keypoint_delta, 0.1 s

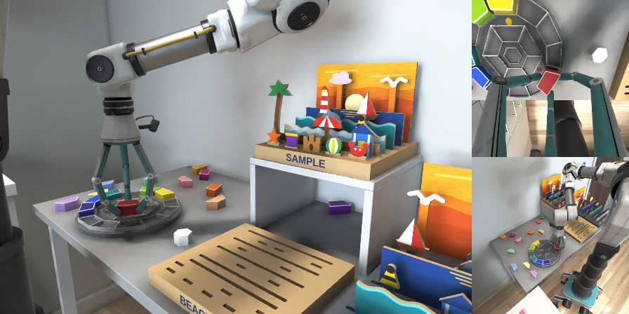R -241 280 699, 0 100 -1, 28 -1 -96, 40, tips 0 -28 199, 22 13 199, -22 13 199. Base. Camera 346, 0 24 97, 100 2 0

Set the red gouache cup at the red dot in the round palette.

R499521498505499488496500516t500507499i497496499m503495499 B500500500
